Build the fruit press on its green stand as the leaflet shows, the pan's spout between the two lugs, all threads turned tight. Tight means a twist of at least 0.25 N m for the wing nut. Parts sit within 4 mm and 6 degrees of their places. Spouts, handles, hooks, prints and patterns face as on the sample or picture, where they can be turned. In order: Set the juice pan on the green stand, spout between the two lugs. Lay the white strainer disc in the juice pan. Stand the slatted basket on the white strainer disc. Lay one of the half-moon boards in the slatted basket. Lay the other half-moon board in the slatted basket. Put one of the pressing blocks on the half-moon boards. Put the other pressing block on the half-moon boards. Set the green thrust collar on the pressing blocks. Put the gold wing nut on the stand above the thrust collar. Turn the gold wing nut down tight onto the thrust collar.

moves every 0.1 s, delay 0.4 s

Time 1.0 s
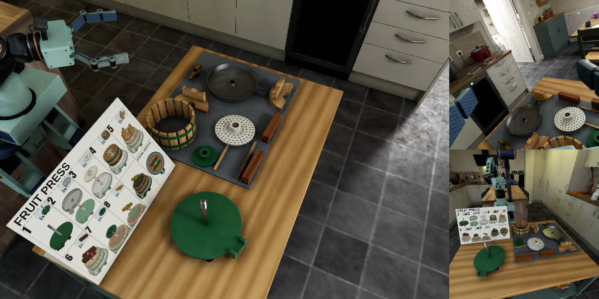C555 R435636434594510534533511406138e301590449

hold
R500497500
R500491500e500491500
R500482500e500482500
R500476500e499478500
R500475500e498479501
R500477501e499480500
R500480500e500480500
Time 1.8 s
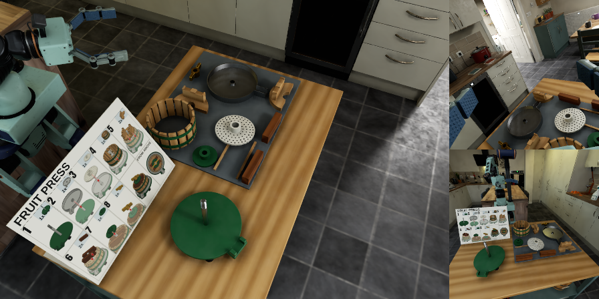C555 R435633434594510534533511406138e300588449

R500483500e501479500
R500489500e504480499
hold
hold
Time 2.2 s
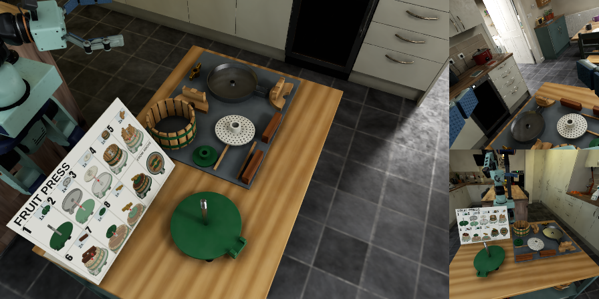C555 R435622434594510534533511406138e300579449

hold
hold
hold
hold
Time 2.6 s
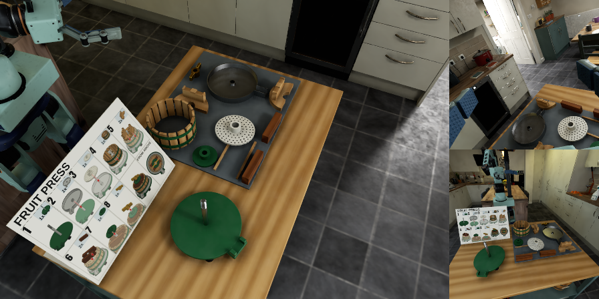C555 R435619434594510534533511406138e301572449

Re497501495
Re495502492
Re494502491
R502504501500500501460
R505510506499499501460
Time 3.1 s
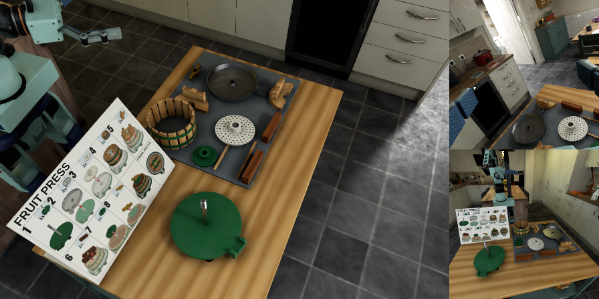C555 R435618434594510534533511406138e301572449

R511520511498498503460
R517531517497497505460
R523541522496496507460
R527549526495496508460
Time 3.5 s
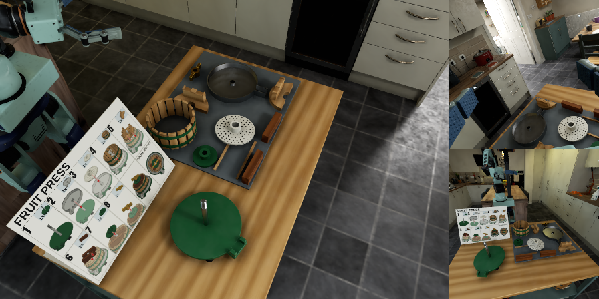C555 R435619434593510534533511406137e299572445

R528552528495496508460
R528552528495495508500
R529554529494495509500
R529553528494496509500
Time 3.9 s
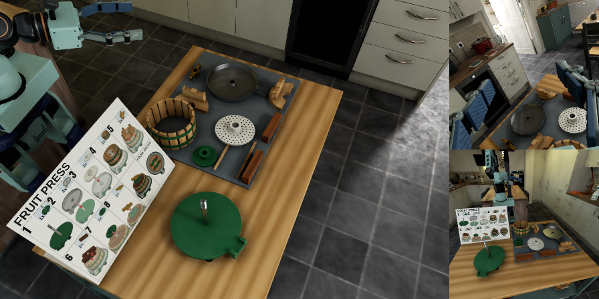C555 R442632441591518537536509407086e312570445

R528552528494495508500
R528553528493495508500
R529553528493496508500e551520517
R529553528494496508500e549523520
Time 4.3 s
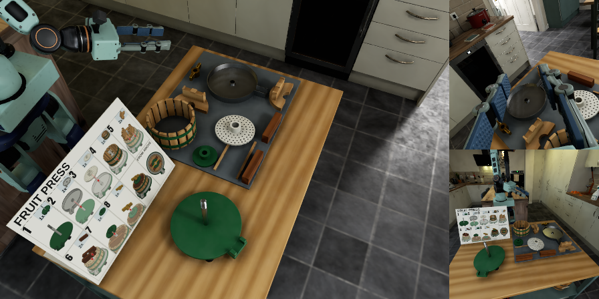C555 R453652452586530542541507409046e336571446

R529552528494496507500
R529552528493496507500
R529552527493496507500
R530551528493497507500
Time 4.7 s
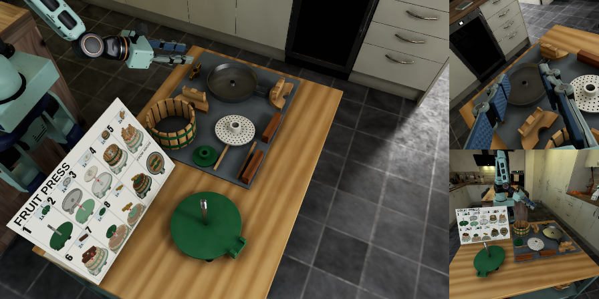C555 R467678466577546544548504412046e360578451

R530549526493497507500
R529547526494497506500
R525538521495498504500
R519526514
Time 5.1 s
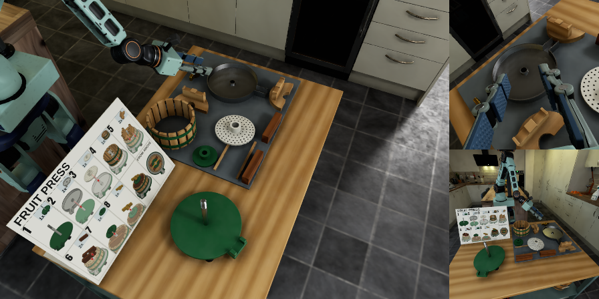C555 R480701478568559544554502416046e380591458

R512514508e509516509
hold
hold
hold
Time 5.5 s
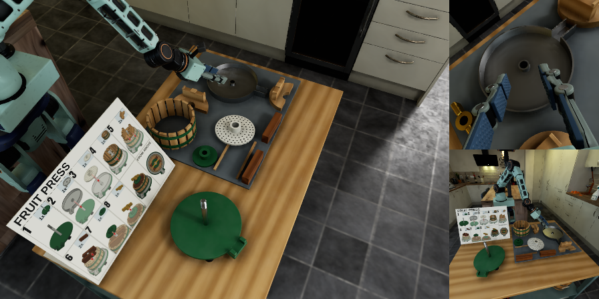C555 R492722489560569542557500418046e394606464

hold
hold
R505507505
R511515510
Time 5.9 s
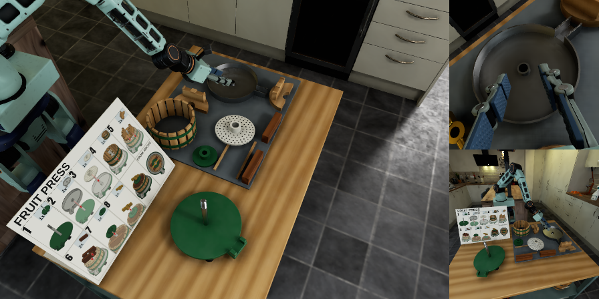C555 R495726491560569541557500418046e396611466

R515520513
R517521512
R514517509501500500500
R510511506
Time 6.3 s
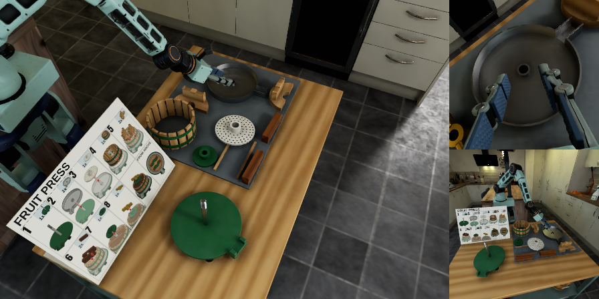C555 R496727493560569541557500418046e397612466

R505505503500500500500
hold
hold
R500500500500500500460
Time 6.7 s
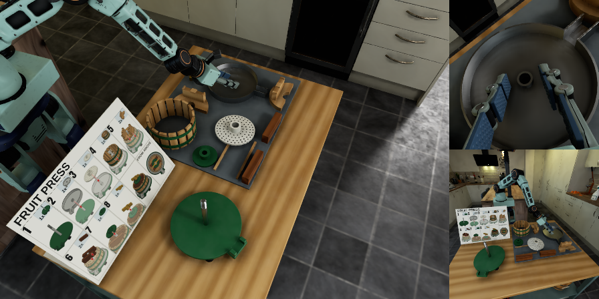C555 R503736497559569542557501418046e402621468

R500500500500500500460
R500500500500500500460
R500500500500500500460
hold
hold
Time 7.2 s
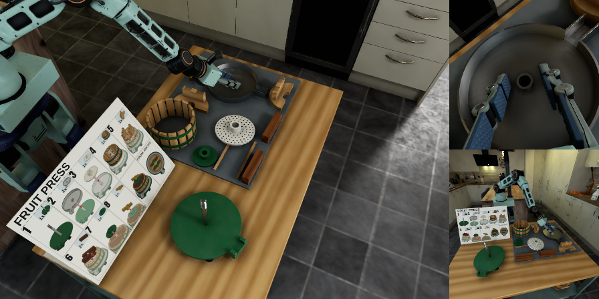C555 R503736498559569542557501418046e403623468

hold
hold
R500491500
R500481499
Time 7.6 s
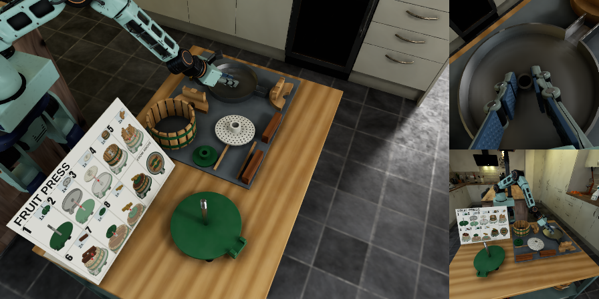C555 R503736498559569542557501418024e403623468

R500468494
R498461485
R495459467500501500500e485470487
R493462451500503500500e485471482
R491469442501503500500e487476477
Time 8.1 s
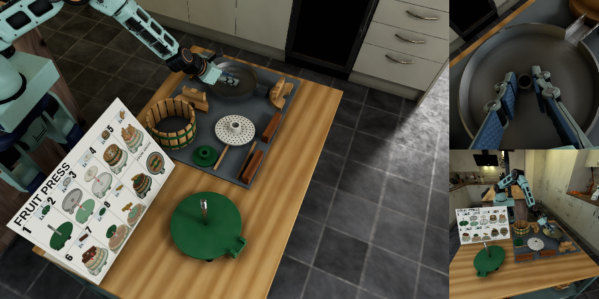C555 R504733498559569542557501418024e402621467

R491474438501503500500e489480475
R490477435500503500500e490484475
R490479435500503500500e491486476
R490481434500503500500e492490476
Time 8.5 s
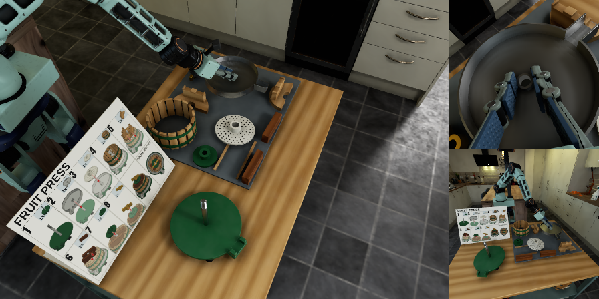C555 R501717485560569540556500417024e395608462

R491483435500504499500e493492477
R490484436500504499500
R490483435499503500500
R490485435499503500500
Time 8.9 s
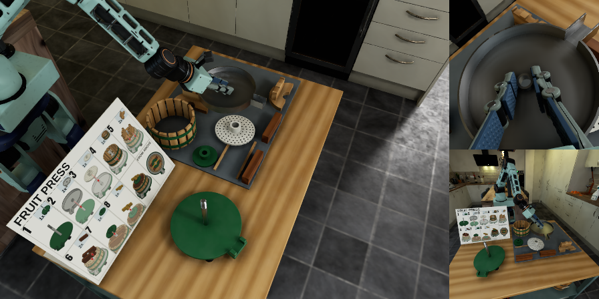C555 R497706458561569538552501415024e391601451

R490486436500503500500
R490486435500503500500
R490486434500504500500e501507476
R490487436500504499500
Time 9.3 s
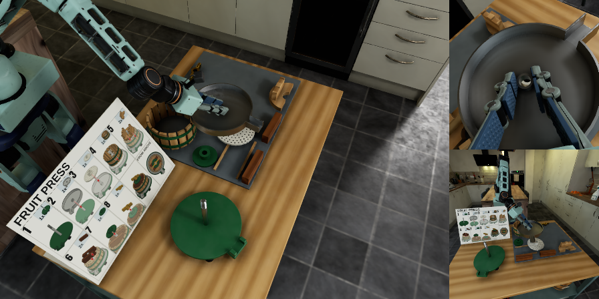C555 R494700433564569536548501412024e388598440

R491488436500503499500
R490489433500503500500
R490491435499504500500
R490493438499504499500
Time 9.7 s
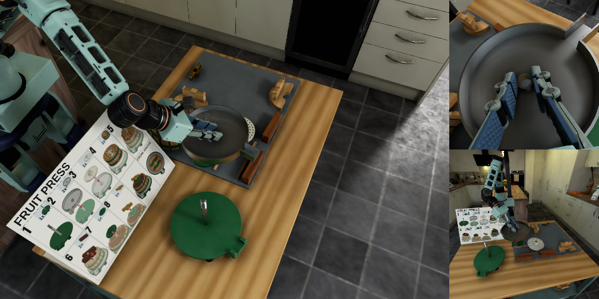C555 R489693400565569532544501410024e388600429

R492496445500503499500e500523470
R494502458
R497507475
R499504490
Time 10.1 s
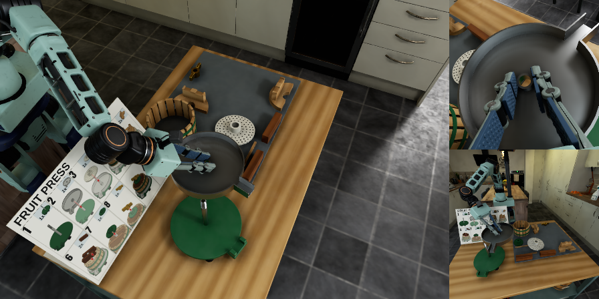C555 R485689376566569530541501409024e388607415

hold
R499499500
hold
R500500500
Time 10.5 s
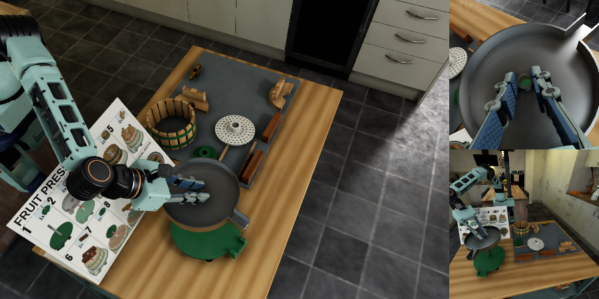C555 R482690353567569528538501407024e388616404

R503504500
R505510499499500499500
R503512499
R501510500
